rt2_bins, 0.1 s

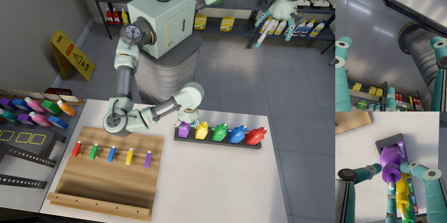R 408 -253 160, 0 0 -100, 17 99 0, 40, tips 0 -28 146, 25 13 146, -23 16 146. L 452 200 415, 0 0 -100, 0 -100 0, 142, tips 0 82 147, 71 -41 147, -71 -41 147. Base. Camera 581 -548 879, -34 34 -88, 72 69 -1

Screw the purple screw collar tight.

0 128 128 128 128 128 128 197 128 128 128 128 128 128 128 128 128 128 128 128 128 128 128 0 128 128 128 128 128 128 128 128 128 128 128 128
